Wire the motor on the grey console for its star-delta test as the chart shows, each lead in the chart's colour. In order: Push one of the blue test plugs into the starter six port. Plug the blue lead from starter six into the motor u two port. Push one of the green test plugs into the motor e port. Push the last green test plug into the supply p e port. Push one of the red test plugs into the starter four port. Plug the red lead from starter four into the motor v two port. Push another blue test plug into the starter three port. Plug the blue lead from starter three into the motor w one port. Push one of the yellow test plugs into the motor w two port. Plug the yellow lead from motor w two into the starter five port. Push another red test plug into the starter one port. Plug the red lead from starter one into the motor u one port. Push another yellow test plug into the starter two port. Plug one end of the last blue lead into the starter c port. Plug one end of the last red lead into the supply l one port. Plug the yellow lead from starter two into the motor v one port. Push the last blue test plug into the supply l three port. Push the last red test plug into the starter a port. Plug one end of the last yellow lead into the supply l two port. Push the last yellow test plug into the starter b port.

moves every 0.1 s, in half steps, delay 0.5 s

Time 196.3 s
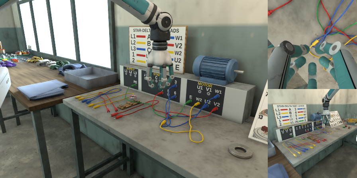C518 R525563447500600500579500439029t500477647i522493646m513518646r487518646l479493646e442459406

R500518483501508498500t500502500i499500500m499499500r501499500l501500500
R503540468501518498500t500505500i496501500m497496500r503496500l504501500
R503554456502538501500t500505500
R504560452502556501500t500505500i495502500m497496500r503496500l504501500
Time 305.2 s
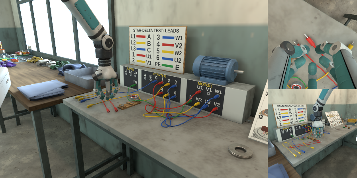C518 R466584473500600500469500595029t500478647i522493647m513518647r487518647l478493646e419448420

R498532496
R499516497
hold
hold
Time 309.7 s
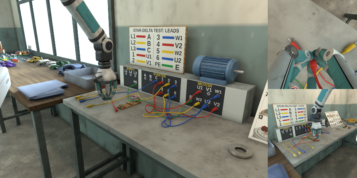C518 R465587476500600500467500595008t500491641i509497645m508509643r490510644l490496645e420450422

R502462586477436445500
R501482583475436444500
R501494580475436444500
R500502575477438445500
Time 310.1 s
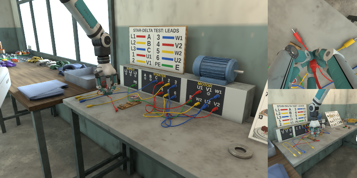C518 R466581482509600498457506590008t500491641i509497645m508509643r490510644l490496645e415449424

R499506572480440445500
R501508573483440447500
R502510572486440449500t500517487i467506472m482483483r519482482l532508474
R505510571491440453500
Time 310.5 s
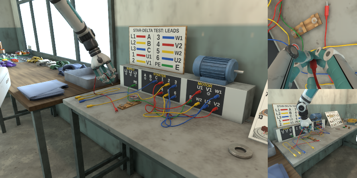C518 R468572501548587495430542557008t500491641i509497645m508510643r491510644l490496645e405451433

R507512575496442456500
R510516582498442460500
R515518588502444462500t500514490i468510472m483478478r518477477l530511473
R524522592508452467500
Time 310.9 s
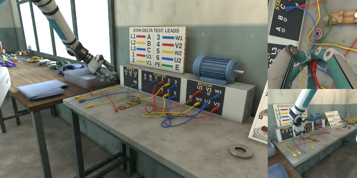C518 R469572519578561512437576515008t500491641i509497645m508510643r491510644l490496645e399460443

R530524591513460475500
R531522572509476484500
R526516547
R515508520
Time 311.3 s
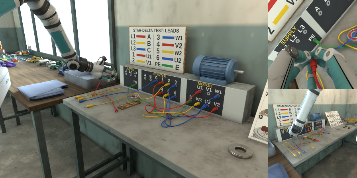C518 R470574538581536546465593489008t500492641i509497645m508510643r491511644l490496645e401470449

R508502503
hold
hold
R501498496
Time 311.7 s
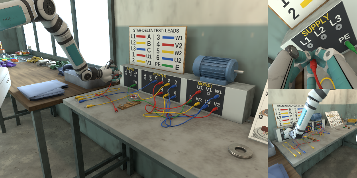C518 R475578558570517569488598488007t500492641i509497645m509509643r490510644l490496645e408488454

hold
hold
R501496496
hold
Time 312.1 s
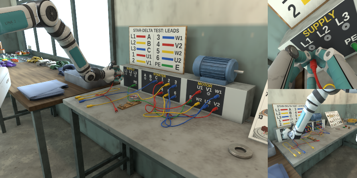C518 R477579562570517570488599488007t500492641i509498645m509509643r490510644l490496645e409491455

hold
hold
R500498500
R503496502
R507496505
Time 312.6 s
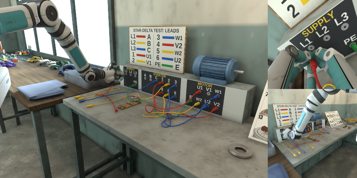C518 R477579561570517570488599488007t500492641i509498645m509509643r490510644l490496645e409491455

R508496506
R507496505
R507496505
R507498505
R508498506
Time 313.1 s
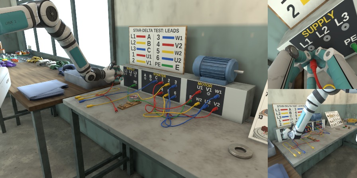C518 R478579562570517570488599488007t500492641i509497645m509509643r490510644l490496645e410492455

R508496506
R510498507
R510498507
R510498510
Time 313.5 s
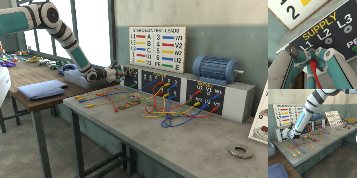C518 R479579564570517570488599488007t500492641i509498645m509509643r490510644l490496645e410493455

R509498508
R512498511
R501498498
hold
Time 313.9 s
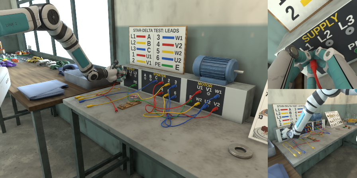C518 R481579565570517569488599488007t500492641i509497645m509509643r490510644l490496645e411495455

hold
hold
hold
hold
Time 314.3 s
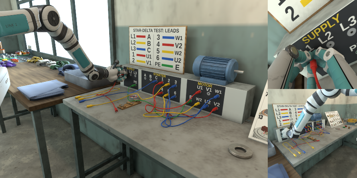C518 R482579566570517569488599488007t500492641i509497645m509509643r490510643l490496645e411496455

R498498496t500513491i471509476m484480481r517480481l528510477
R496498495t500506497i485504491m492490493r508490493l514505492
Rt500499500i499500500m500499500r500499500l501500500
R496498495i500500499m500500499r500500499l500500499
R491498492t500500499i501500499m500501499r500500499l500500499
R489498488t500500499r500501499l500500499
R486496485t500499499i501500499m500501499l499500499
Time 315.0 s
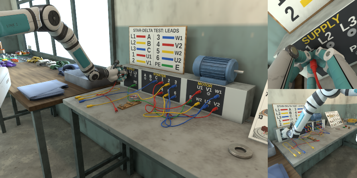C518 R482579566570517570488599488007t500492641i509497645m509509643r490510644l490496645e411496455

R487496487t500499499m501501500r499502500
R491496492500502500500m501501500
Rt500501500
Rt500497502i504499500m501502501r500502501l496499500
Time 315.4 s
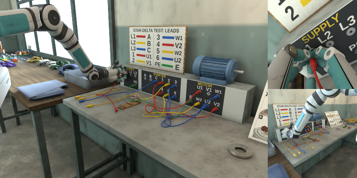C518 R481579565570517570488599488012t500489642i511496646m510511644r489511644l488495646e411495455

Rt500494504i507498501m501503502r500502502l494499501
Rt500493504m501503502r500503502
Rt500494503m501503502
Rt500496502l498499501
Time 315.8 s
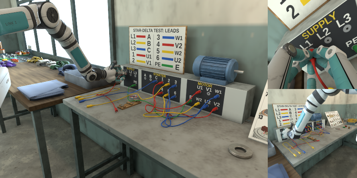C518 R479579563570517569488599488014t500488641i513496645m511512643r488513644l487495645e410493455

R498496499m500502501
Rr499501501
hold
hold
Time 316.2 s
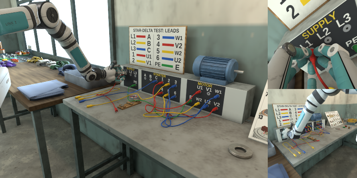C518 R479579563570517569488599488021t500483644i518494646m512514645r488515646l482494646e410493455

Rt500503500i497501500m498498500r502498500l503501500
R501498498t500504500i496501500m498496500r503496500l504502500
Rt500505500i495501500m497496500r503496500l505502500
R500496500t500505500i495501500m497496500r503496500l505502500
R500496500t500504500i495502500m497496500r503496500l505502500
Rt500505500i495502500m500499500r504495500l505502500
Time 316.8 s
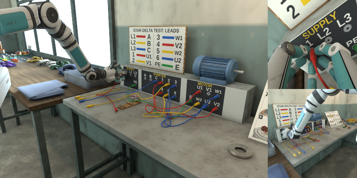C518 R479579563570517569488599488025t500480646i519494646m512517646r488517647l481493646e410493455

R503496499t500505500i495502500r504495500l505502500
R505496503t500505500i500500499m500501499r501499499l506502499
R508496506t500507496i488504493m493491494r508489492l511503493
R508496506t500522484i468510474m480473476r521471472l531509474
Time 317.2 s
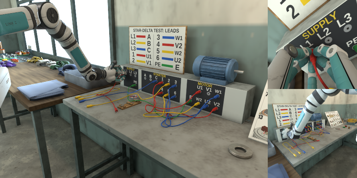C518 R479579564570517569488599488016t500485646i515495647m510513647r490513647l485495647e410493455

R508498506t500533470i455514452m472462454r528461450l542513452
R510496507t500535465i453515443m471461446r530460441l545513444
R513496509t500534467i454515444r529460442l544514446
R513498509t500533468i455515446l543513448
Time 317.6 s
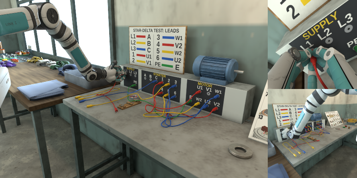C518 R479579564570517569488599488011t500489647i513496648m510513647r492511649l489497648e410494455

R515498510m472461447r529460443l544513446
R517498514
R520498516
R522498517
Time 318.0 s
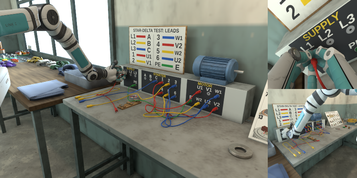C518 R480579565570517569488599488006t500492645i510496646m508511646r493509647l492498645e410495455

R524498519
hold
R504502501500500500500
R504500501
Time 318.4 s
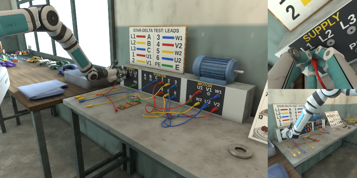C518 R480579566570517569488599488006t500493644i510496645m509511646r492507646l492498645e410496456

hold
hold
hold
hold
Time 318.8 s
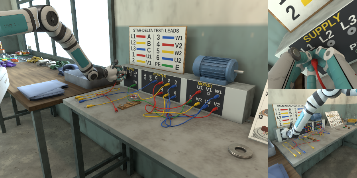C518 R481579566571517569488598487006t500493644i510496645m509511646r492508646l492498645e410497456

R503498499502500501500t500530473i457515453m472463454r529464450l541512454
R501498496t500515490i476508483m485479484r516479482l523507483
R499498494t500499500i499500500m500499500r500499500l501500500
R497498493i500500499m500500499r500500499l500500499
R485496483t500500499i500500499m500500499r500500499l500500499
